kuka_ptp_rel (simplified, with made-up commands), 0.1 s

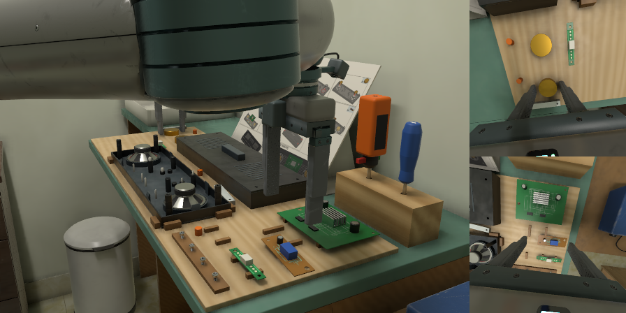R joints 103 69 -102 114 -85 89 53, 518 -414 894, 0 0 -100, -15 -99 0, 106. L joints 89 44 -93 82 90 -86 -60, 688 333 826, 0 0 -100, -99 14 0, 60. Torso joints 608. Base. Camera 97 -878 1167, 54 78 -31, 82 -57 -1

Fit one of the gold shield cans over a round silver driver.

R: PTP_REL {A1 0.24, A2 -0.02, A3 -0.40, A4 0.00, A5 0.01, A6 -0.20, A7 -0.02}
L: PTP_REL {A1 -0.36, A2 0.00, A3 0.46, A4 0.00, A5 -0.29, A6 -0.18, A7 0.00}
